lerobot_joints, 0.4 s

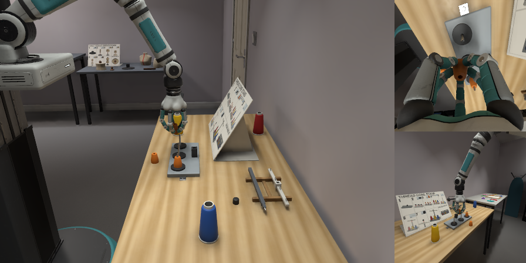R joints -10 54 98 -1 29 81, 587 88 126, -1 -1 -100, 33 -94 0, 26, tips 0 -22 146, 20 -6 145, 13 17 146, -12 17 146, -20 -6 145. Torso joints 850. Base. Camera 655 -1058 589, 2 92 -39, 100 -3 -2
{"j1.pos": -9.5, "j2.pos": 53.7, "j3.pos": 97.6, "j4.pos": -0.7, "j5.pos": 29.3, "j6.pos": 80.7, "grip.pos": 17, "thumb_x.pos": 0.0, "thumb_y.pos": -21.7, "thumb_z.pos": 146.2, "index_x.pos": 20.2, "index_y.pos": -6.5, "index_z.pos": 145.2, "middle_x.pos": 12.8, "middle_y.pos": 17.0, "middle_z.pos": 146.1, "ring_x.pos": -12.1, "ring_y.pos": 16.8, "ring_z.pos": 145.9, "little_x.pos": -20.2, "little_y.pos": -6.3, "little_z.pos": 145.2, "t1.pos": 850.5, "forward.pos": 0.0, "left.pos": 0.0, "turn_left.pos": 0.0}

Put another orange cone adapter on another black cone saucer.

{"j1.pos": -13.6, "j2.pos": 57.3, "j3.pos": 91.9, "j4.pos": -0.1, "j5.pos": 30.9, "j6.pos": 86.3, "grip.pos": 7, "thumb_x.pos": 0.0, "thumb_y.pos": -14.1, "thumb_z.pos": 142.7, "index_x.pos": 11.7, "index_y.pos": -3.8, "index_z.pos": 141.2, "middle_x.pos": 5.4, "middle_y.pos": 8.8, "middle_z.pos": 140.7, "ring_x.pos": -5.7, "ring_y.pos": 7.6, "ring_z.pos": 140.8, "little_x.pos": -11.3, "little_y.pos": -4.2, "little_z.pos": 140.7, "t1.pos": 850.5, "forward.pos": 0.0, "left.pos": -0.1, "turn_left.pos": 0.0}
